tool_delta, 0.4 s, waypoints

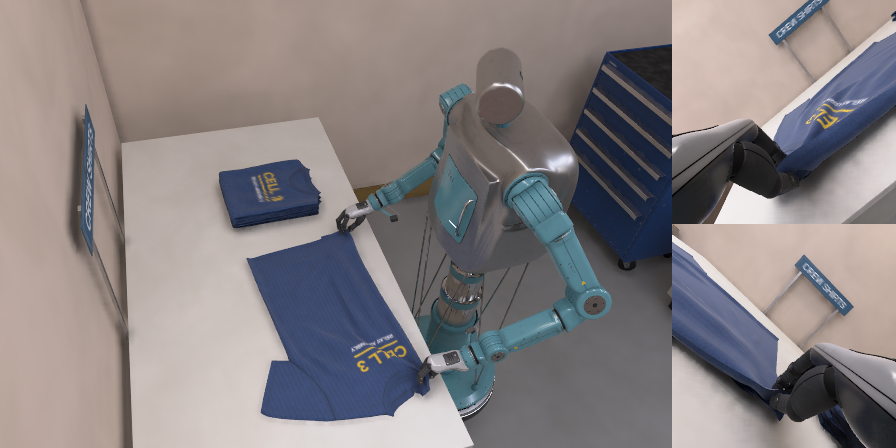R 86 1429 1433, -39 91 -12, -88 -41 -25, 0, tips 16 39 124, 22 53 126, 4 53 124. L 305 1430 847, -41 91 -3, 88 41 26, 1, tips 14 -35 125, 19 -50 125, 4 -51 125. Base. Camera 2258, 3 70 72, 100 -4 0

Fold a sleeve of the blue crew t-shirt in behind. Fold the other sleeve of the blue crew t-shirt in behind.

R500498502504499500546t499477500i499524500m500523501 L499503501497499500543t501518499i502474500m500475500
